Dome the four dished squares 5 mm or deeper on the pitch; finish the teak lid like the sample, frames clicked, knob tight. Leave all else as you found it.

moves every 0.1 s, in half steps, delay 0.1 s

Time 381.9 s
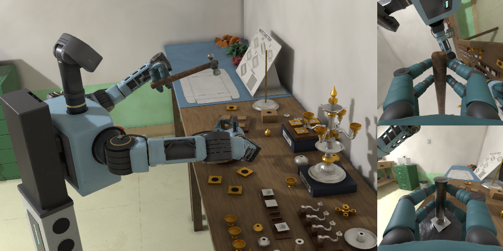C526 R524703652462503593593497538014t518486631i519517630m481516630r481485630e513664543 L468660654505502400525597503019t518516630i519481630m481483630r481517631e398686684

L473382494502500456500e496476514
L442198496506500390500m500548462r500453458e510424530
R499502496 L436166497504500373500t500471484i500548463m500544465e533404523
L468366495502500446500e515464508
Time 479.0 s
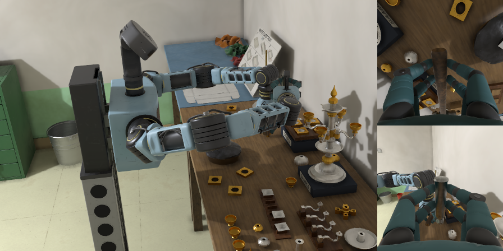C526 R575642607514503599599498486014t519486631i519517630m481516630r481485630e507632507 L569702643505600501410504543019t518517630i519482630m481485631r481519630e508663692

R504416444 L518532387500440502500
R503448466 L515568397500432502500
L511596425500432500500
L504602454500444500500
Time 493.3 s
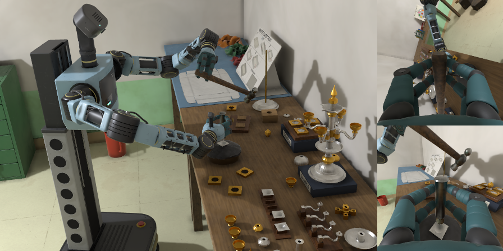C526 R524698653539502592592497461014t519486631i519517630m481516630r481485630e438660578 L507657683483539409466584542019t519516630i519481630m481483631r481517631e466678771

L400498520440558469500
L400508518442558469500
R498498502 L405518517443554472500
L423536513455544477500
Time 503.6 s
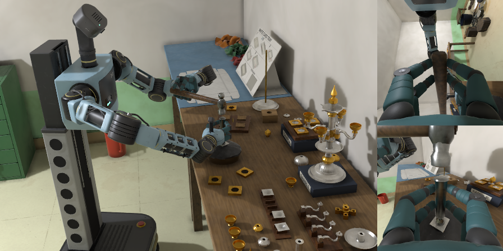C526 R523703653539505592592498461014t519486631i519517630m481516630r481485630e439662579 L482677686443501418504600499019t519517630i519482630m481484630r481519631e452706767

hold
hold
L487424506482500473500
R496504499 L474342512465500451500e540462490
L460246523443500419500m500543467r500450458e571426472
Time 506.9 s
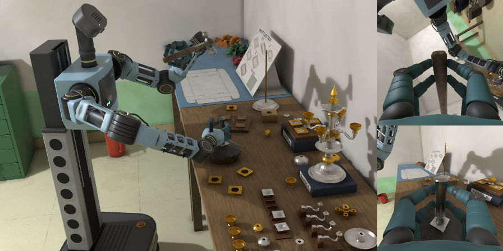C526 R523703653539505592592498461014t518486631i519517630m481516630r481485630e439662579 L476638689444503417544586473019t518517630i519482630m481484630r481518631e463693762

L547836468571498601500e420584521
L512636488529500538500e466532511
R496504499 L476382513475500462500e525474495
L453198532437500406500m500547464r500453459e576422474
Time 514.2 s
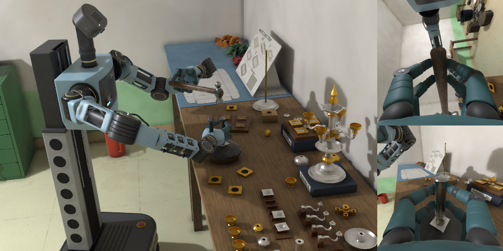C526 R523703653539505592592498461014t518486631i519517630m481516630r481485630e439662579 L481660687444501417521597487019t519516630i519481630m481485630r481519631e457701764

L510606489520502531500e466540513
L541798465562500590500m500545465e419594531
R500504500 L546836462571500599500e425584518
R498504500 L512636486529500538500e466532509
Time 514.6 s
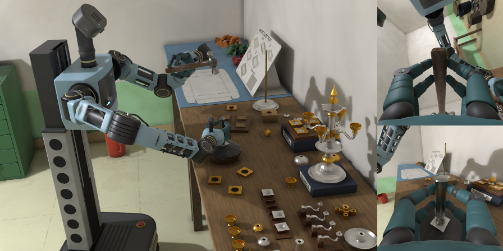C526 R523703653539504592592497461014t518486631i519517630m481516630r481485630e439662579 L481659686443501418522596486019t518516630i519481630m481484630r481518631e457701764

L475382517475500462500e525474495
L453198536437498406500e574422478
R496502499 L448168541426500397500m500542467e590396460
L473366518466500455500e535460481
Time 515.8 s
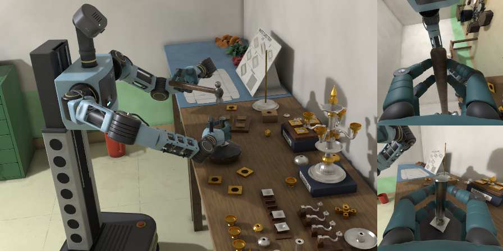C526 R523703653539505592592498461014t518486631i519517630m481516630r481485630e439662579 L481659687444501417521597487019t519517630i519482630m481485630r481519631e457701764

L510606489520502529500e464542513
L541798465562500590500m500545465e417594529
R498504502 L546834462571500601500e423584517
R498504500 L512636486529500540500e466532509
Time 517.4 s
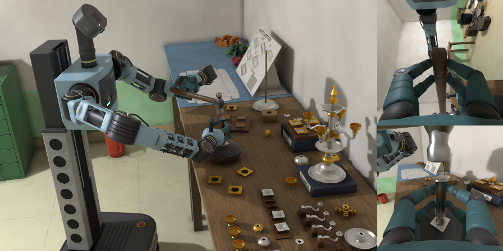C526 R523703653539505592592498461014t518486631i519517630m481516630r481485630e439662579 L482675685443501418505600498019t518517630i519482630m481484630r481518631e453705765

L475258537442500425500e566430473
L467238536435500418500e577410458
R498502500 L484400514473500466500e529470482
L512620486524500534500e464544515
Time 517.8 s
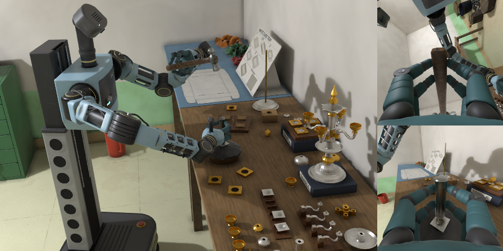C526 R523703653539505592592498461014t518486631i519517630m481516630r481485630e439662579 L480643690443500418537589475019t518517630i519482630m481484630r481518631e462695762

R498504500 L541804465566500588500e421592533
L546838464575500600500e426580520
L512638488531502539500e468530510
L476384515475500464500e523476495
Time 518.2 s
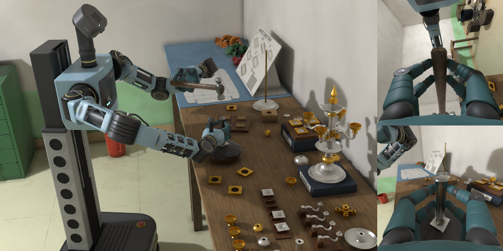C526 R523703653539505592592498461014t518486631i519517630m481516630r481485630e439662579 L485675686443501418506600496019t518516630i519481630m481484630r481518631e454704765

L454198536434498408500t501469483m500546465r500453459e570426476
L448170539424498398500t500471484m500542468r500450458e587400458
R498502500 L473368518466500457500e535462481
R498502500 L508606489520502529500e466540515
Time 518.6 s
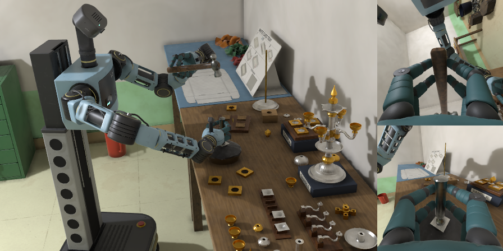C526 R523703653539505592592498461014t518486631i519517630m481516630r481485630e439662579 L480645689444501417536590476019t519517630i519482630m481485630r481519631e461696762

L541798465564500588500t500470483m500545465r500451458e421590531
L546836464575500598500e426580520
R498504500 L512636488531500539500e468530510
R496504499 L476384515475500464500e523476495
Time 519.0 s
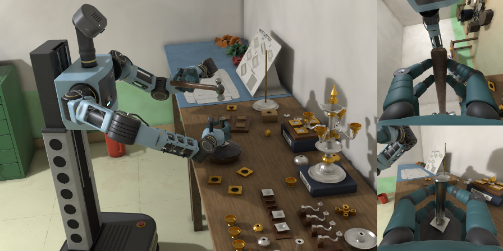C526 R523703653539505592592498461014t518486631i519517630m481516630r481485630e439662579 L485675686443501418506600497019t518516630i519481630m481484630r481518631e454704765

L454198536432500410500e570424476
R496502499 L450170539424500398500t500471484m500542467e589398458
L473366518466500457500e535462481
L508606489522500529500e466540515
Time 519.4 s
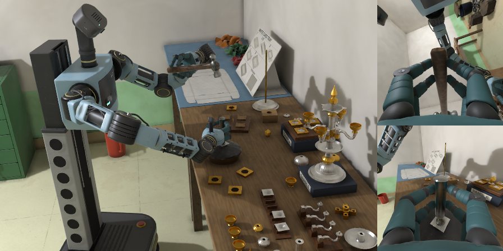C526 R523703653539505592592498461014t518486631i519517630m481516630r481485630e439662579 L480645689443500418535590476019t518517630i519482630m481485630r481519631e461696762

L539796465564500588500m500545465e421590531
R500504500t501529484 L546836464575500598500e426580520
R498504500 L512636488531500539500e468532510
L478384515475500464500e523476495
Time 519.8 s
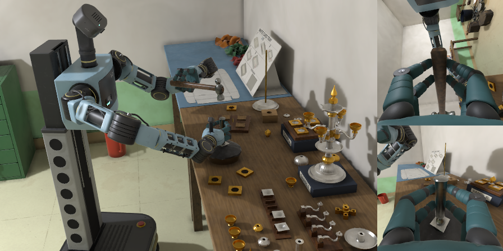C526 R523703653539505592592498461014t518486631i519517630m481516630r481485630e439662579 L484675686443501418506600497019t518516630i519481630m481484630r481518631e454704765

L454198536432498410500e570424476
L450168539422500398500t500471485m500542467r500450458e587398458
R496502499 L473366518466500457500e533462480
L508606489522500529500e466540513
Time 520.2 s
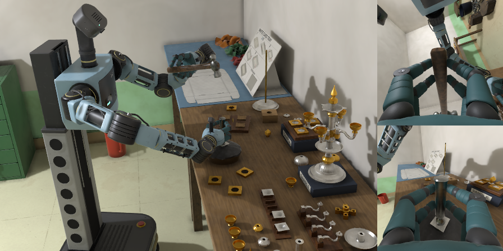C526 R523703653539505592592498461014t519486631i519517630m481516630r481485630e439662579 L481652689443501418528594481019t519516630i519481630m481485630r481519631e461696762

L539798465564500588500t500470483m500545465e421592531
R500504502 L546836464575500598500e426580520
L512636488531502539500e468530510
R496504499 L480414513482500473500e514484500
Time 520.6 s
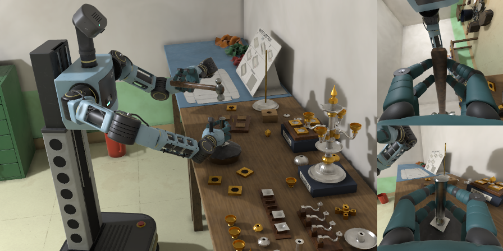C526 R523703653539505592592498461014t519486631i519517630m481516630r481485630e439662579 L484675686443501418506600497019t518517630i519482630m481484630r481518631e454704765

L478388515477500464500e518480503
R496502499 L493488503499500494500t501471485m500542467e502498502
L505564495512500516500t501470484m500544465r500451458e488514502
L507552495510500514500e490510501
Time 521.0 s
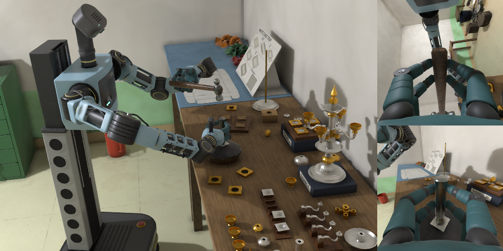C526 R523703653539505592592497461014t519486631i519517630m481516630r481485630e439662579 L482669687443502418512599494019t518517630i519482630m481484630r481518630e455703765

R496504499 L500518498e496504499
L498502500498500498500e500500498
hold
hold
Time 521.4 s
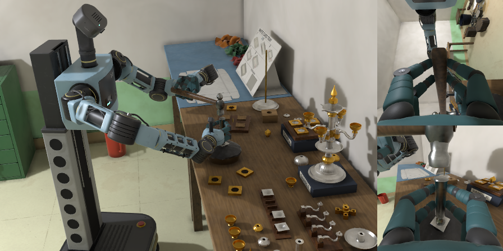C526 R523703653539505592592498461014t519486631i519517630m481516630r481485630e439662579 L484676686443502418505600500019t519517630i519482630m481484630r481518630e453705766

L498470500
R496498501 L497440504
R494478501 L501410524497496495500
R486454502 L503400547496494497500
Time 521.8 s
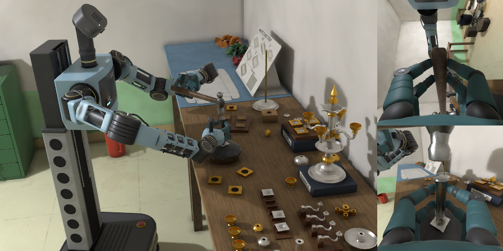C526 R523703653539505592592497461014t519486631i519517630m481516630r481485630e439662579 L484672686443502418505600499019t519517630i519482630m481484630r481518630e454703766

R457436506 L505422565496490497500
R427434514 L503454567496490497500
R417454514 L499480548
R426474512 L499492524
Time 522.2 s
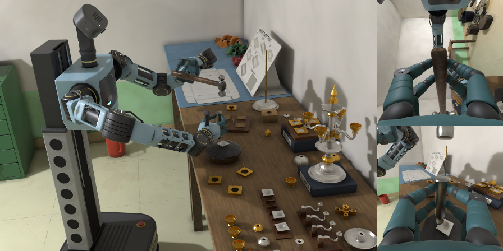C526 R518696654539505592592498461014t519486631i519517630m481516630r481485630e434657574 L485659695447502415505600500019t519517630i519482630m481484630r481518630e456699770

R452492507
R475498503 L500500500
hold
hold
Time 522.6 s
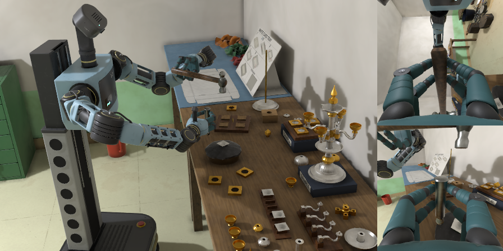C526 R508693655539505592592498461014t519486631i519517630m481516630r481485630e428656569 L485659698448502415504600499019t519517630i519482630m481484630r481518630e455699772

hold
hold
B502499500
B509496500
B518493500
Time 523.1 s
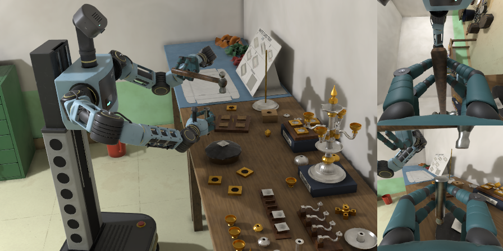C526 R508693655539505592592498461014t519486631i519517630m481516630r481485630e428656569 L485659698448502415504600499019t519517630i519482630m481484630r481518630e455699772

B528489500
B536485500
B544482500
B549480500
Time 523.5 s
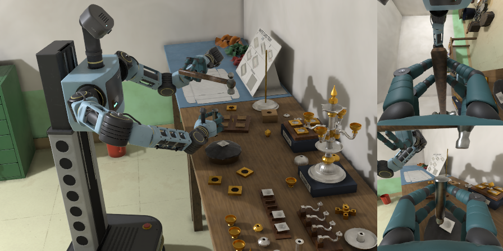C526 R518693649539505592592498461014t519486631i519517630m481516630r481485630e438656563 L496659693448502415504600499019t519517630i519482630m481484630r481518630e465699766

B554478500
B556477500
B557477500
B556477500
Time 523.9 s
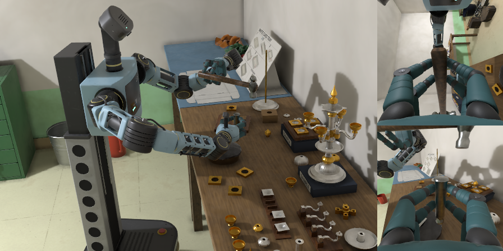C526 R539693637539505592592498461014t519486631i519517630m481516630r481485630e458656551 L516659680448502415504600499019t519517630i519482630m481484630r481518630e486699754

B553478500
B549480500
B543482500
B536485500
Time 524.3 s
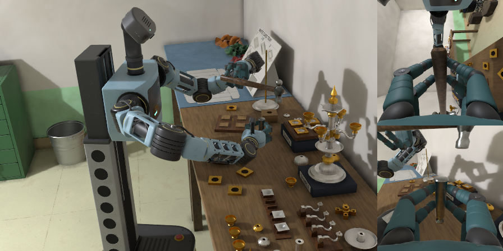C526 R560693624539505592592498461014t519486631i519517630m481516630r481485630e479656539 L537659667448502415504600500019t519517630i519482630m481484630r481518630e507699741

B527489500
B518493500
B508496500
hold
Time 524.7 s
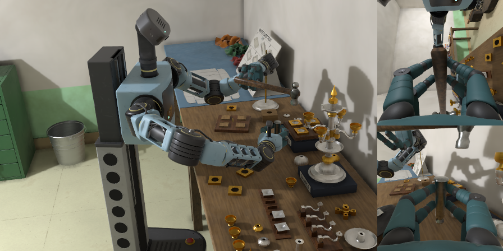C526 R572693618539505592592498461014t519486631i519517630m481516630r481485630e490656532 L549659660448502415504600500019t519517630i519482630m481484630r481518630e518699735

hold
Lt499471485i500547461r500451459
hold
hold
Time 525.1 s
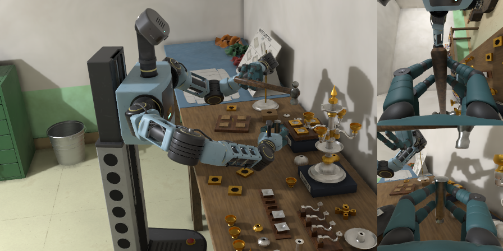C526 R571693618539505592592498461014t519486631i519517630m481516630r481485630e491656532 L548659661448502415505600499019t519517630i519482630m481484630r481518630e518699734

Rt499529484i501458470m501456465r501542467
hold
hold
hold
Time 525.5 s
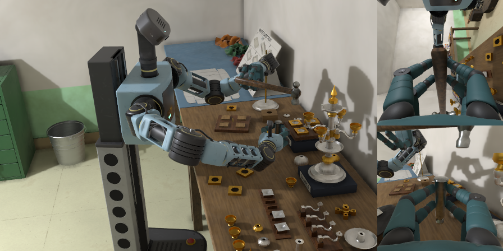C526 R572693618539505592592498461014t518486631i519517630m481516630r481485630e491656532 L549659661448502415504600499019t518517630i519482630m481484630r481518630e519699734

hold
R493486479500502500500 L488478482508490503500
R488474454500506500500 L477456460519478509500
R484468417500510500500 L463428434530464516500
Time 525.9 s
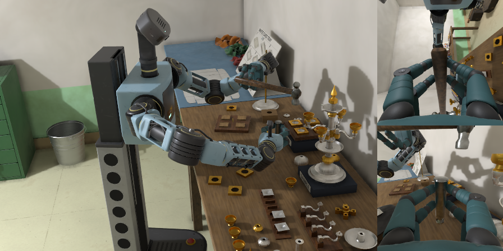C526 R572692616540505592592498460014t518486631i519517630m481516630r481485630e491656531 L549657659450503413502600502019t518517630i519482630m481484630r481518630e519699734

R479472392500514498500 L454408415539454522500
R477490378500516500500 L451398402543448524500
R479508378500516500500 L456398395545444527500
R482522396500512500500 L479418392545442527500
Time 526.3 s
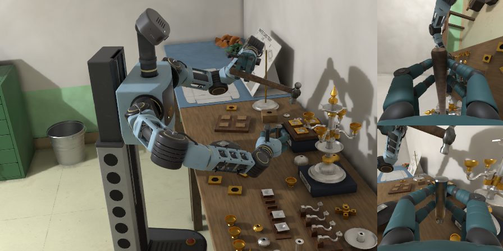C526 R569689598547505588588498453014t518486631i519517630m481516630r481485630e479654525 L542643644472521406485596525019t518517630i519482630m481484630r481518630e523689738

R487526423500510500500 L503448391546440529500
R492518456 L529500409548440529500
L544550432548438529500
R496500497 L548594462549440527500
